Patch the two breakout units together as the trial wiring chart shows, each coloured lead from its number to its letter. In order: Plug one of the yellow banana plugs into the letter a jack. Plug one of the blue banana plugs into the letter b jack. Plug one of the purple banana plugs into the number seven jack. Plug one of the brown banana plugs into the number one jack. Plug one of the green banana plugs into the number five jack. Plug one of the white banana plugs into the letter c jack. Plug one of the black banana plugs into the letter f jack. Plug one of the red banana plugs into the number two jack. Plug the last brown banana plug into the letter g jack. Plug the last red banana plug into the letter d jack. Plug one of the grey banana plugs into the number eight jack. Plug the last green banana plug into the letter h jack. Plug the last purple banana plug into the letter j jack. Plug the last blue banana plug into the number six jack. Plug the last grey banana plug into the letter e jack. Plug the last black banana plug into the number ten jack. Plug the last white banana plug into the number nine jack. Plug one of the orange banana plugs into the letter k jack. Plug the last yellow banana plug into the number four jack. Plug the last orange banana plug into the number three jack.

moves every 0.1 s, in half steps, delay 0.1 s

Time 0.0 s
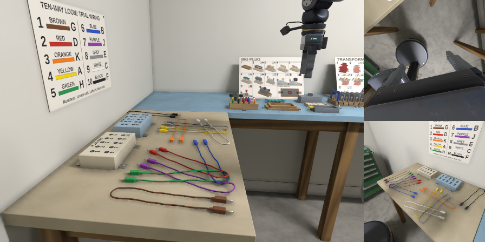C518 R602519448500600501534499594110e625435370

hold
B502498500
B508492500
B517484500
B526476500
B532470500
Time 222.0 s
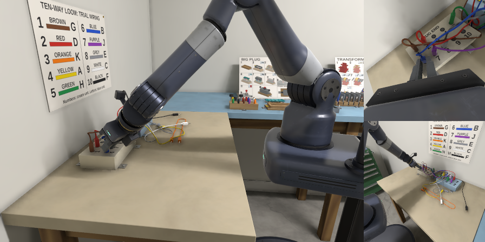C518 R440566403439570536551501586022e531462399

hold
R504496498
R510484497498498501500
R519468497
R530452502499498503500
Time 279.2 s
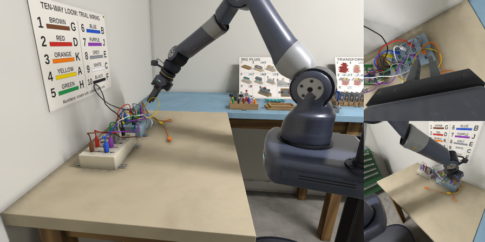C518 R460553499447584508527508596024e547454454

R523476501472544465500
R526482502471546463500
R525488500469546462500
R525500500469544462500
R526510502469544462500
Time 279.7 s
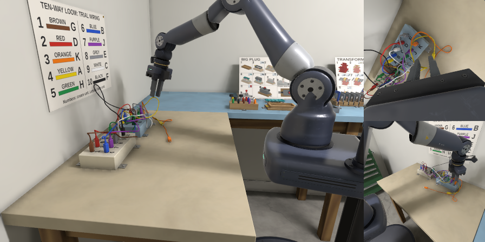C518 R466548499483598496570515570024e542460456

R523518501470544464500
R518520500473542467500
R511514499483526480500
hold
R504498498499500498500
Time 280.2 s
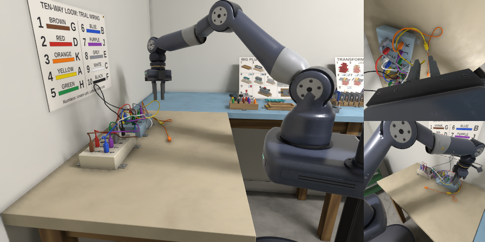C518 R470552499502598479589508544024e535471464

hold
hold
hold
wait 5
R503508501489510497506
R505520504478520493500
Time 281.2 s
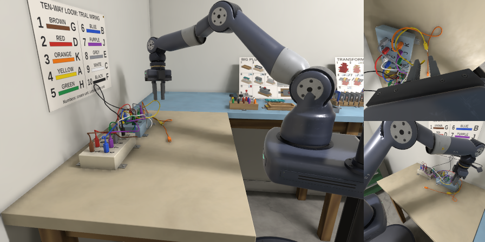C518 R470552499502598478589508544024e535472464

R506534508474526489500
R507538505474526489500
R507544501474526489500
R506546499474526489500
R502544492474526489500
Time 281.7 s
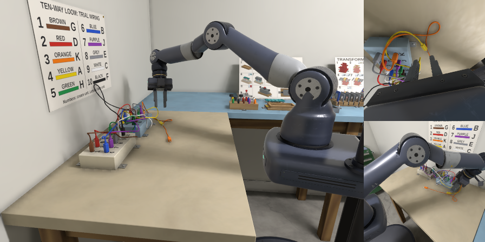C518 R471564500503588452598506517030e531490475

R500542487474526489500
R501538484472526490500
R501536484473526492500
R502530487475524491500
R501526488476522490500
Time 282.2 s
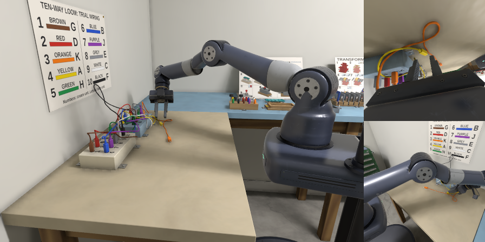C518 R471574497497573432600497493030e531504481

R502520490482518491500
R502516492488512495500
R502510495495506498500
R500508496
R501504497
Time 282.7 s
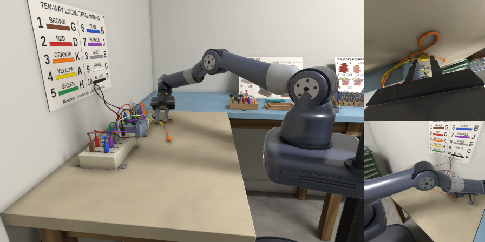C518 R471578495493566425598492484030e531510483

R503502496500500500500
hold
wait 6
R502506495500500500470
R501508493
R502506492
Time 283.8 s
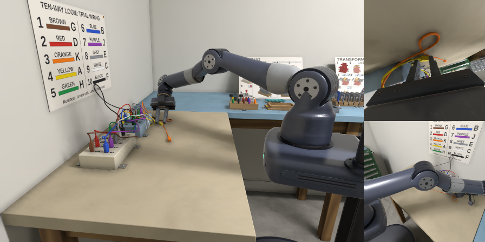C518 R471579495492566425598492483017e532509483

hold
hold
hold
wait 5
R502484499503500501500
R503464505504502503500
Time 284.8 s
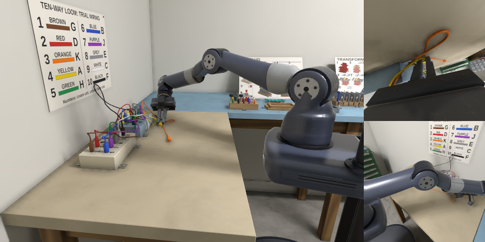C518 R471578495493566425598492483011e532508483

R502442517510502510500
R499432528517500520500
R491426539529496530500
R482426548539494538500
R471426552545490542500
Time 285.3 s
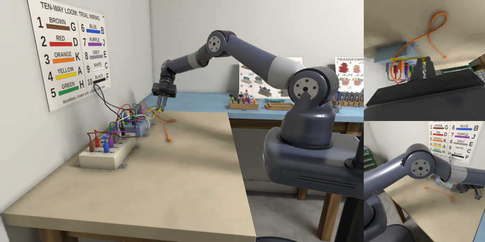C518 R469561503478577440598517486011e537488480

R463430554551486541500
R448438548553482540500
R439446539552480538500
R427450529554476537500
R422454512554472533500
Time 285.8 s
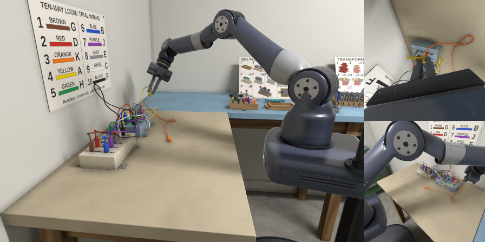C518 R454545515456586474584550520011e540475473

R420458486552468529500
R423462462553466526500
R438466431552462522500
R464470406550458517500
R497478393550456510500
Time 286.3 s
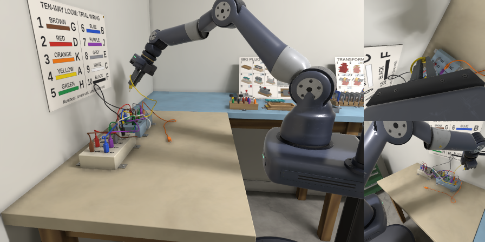C518 R436535502442581497557544569011e538464458

R527488388551456507500
R549498392549458503500
R562506399547458502500
R563510414538462500500
R558510431530470497500
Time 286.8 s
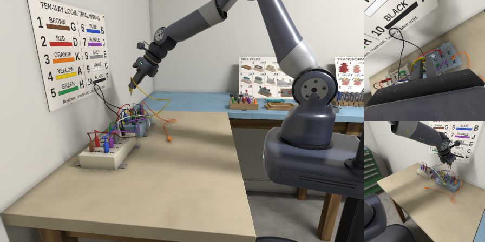C518 R448535475437577509523507597011e551446439

R550510442519480497500
R544510450506488494500
R533508464
R524504473498498496500
R516502487
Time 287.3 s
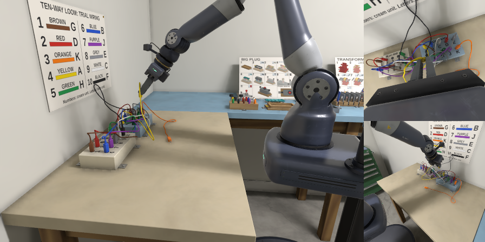C518 R458537463439579509513499599011e558442433

hold
hold
hold
hold
hold
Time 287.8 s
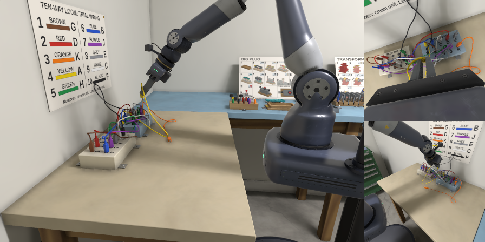C518 R458537462439579509513499599011e559441433

hold
hold
hold
hold
R501500502
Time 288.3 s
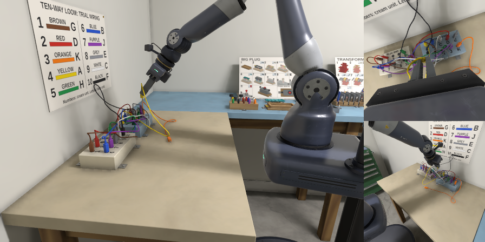C518 R458537462439579509513499599011e559441433

hold
hold
hold
R501498497
R497498481
